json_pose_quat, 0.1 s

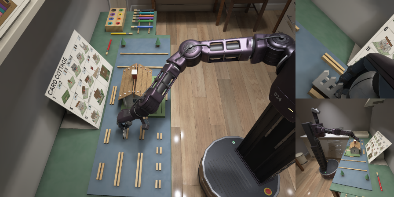R 674 -240 60, 10 -4 -99, 91 -41 11, 0, tips 13 35 104, 19 45 105, 6 45 105, -8 34 48, -18 34 43. Base. Camera 709 240 877, -18 -58 -80, -93 36 -5
{"arm": {"position": [0.674, -0.240, 0.060], "rotation": [0.045, 0.839, 0.541, 0.029], "gripper": 0.000, "thumb": [0.013, 0.035, 0.104], "index": [0.019, 0.045, 0.105], "middle": [0.006, 0.045, 0.105], "ring": [-0.008, 0.034, 0.048], "little": [-0.018, 0.034, 0.043]}, "base": [0.000, 0.000, 0.000]}

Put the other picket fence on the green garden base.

{"arm": {"position": [0.673, -0.240, 0.063], "thumb": [0.018, 0.070, 0.080], "index": [0.015, 0.027, 0.095], "middle": [0.003, 0.026, 0.093], "ring": [-0.008, 0.035, 0.048], "little": [-0.018, 0.035, 0.043]}}
